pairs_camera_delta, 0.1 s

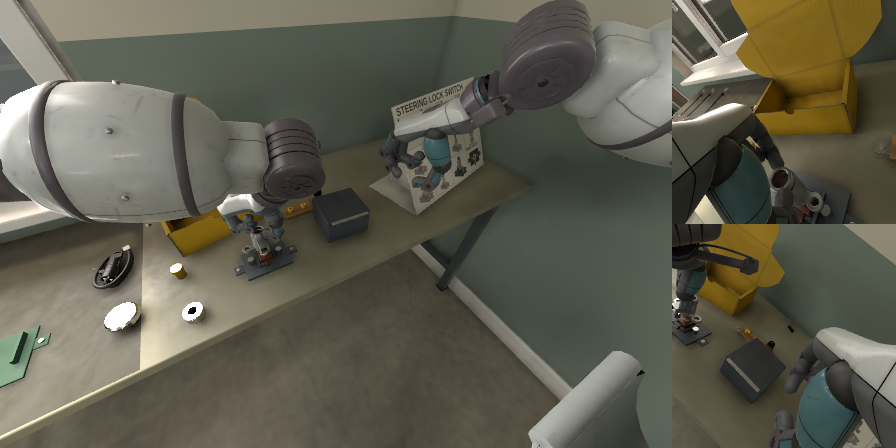R 144 -87 483, 0 70 71, -67 -53 52, 13, tips 24 35 133, 26 82 135, 9 54 92. L -172 24 523, -2 66 75, 97 18 -14, 14, tips 24 -33 134, 26 -80 136, 9 -55 80. Base. Camera 484, 0 -70 -71

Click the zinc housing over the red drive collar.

R: position x=+0 y=+0 z=+0 thumb thumb_x=+0 thumb_y=-1 thumb_z=+0 index index_x=+0 index_y=+0 index_z=+0 middle middle_x=+0 middle_y=+0 middle_z=+0 | L: position x=+0 y=+3 z=+3 rotation rx=+0.5 ry=-0.1 rz=-0.1 grip=-14 thumb thumb_x=+2 thumb_y=-22 thumb_z=-10 index index_x=+4 index_y=+21 index_z=-12 middle middle_x=+0 middle_y=+0 middle_z=+0 | base forward=+0 left=+0 turn_left=+0.0
